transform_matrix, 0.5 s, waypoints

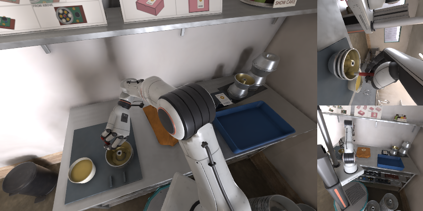R 143 530 1038, -58 45 -68, -68 -73 10, 7, tips 20 51 176, 34 79 178, 9 79 179, -15 61 79, -32 59 72. Base. Head 26 50. Camera 9 194 1645, 58 28 -77, 44 -90 0
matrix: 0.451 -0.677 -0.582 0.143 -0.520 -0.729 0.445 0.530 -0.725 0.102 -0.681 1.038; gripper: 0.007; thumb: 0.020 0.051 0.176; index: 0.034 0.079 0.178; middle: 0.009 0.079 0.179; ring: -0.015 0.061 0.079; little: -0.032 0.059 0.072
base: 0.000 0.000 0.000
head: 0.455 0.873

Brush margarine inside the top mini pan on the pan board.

matrix: 0.450 -0.680 -0.579 0.163 -0.518 -0.727 0.451 0.509 -0.727 0.097 -0.680 1.052; gripper: 0.000; thumb: 0.025 0.072 0.169; index: 0.031 0.067 0.173; middle: 0.009 0.070 0.175; ring: -0.015 0.062 0.078; little: -0.030 0.059 0.072
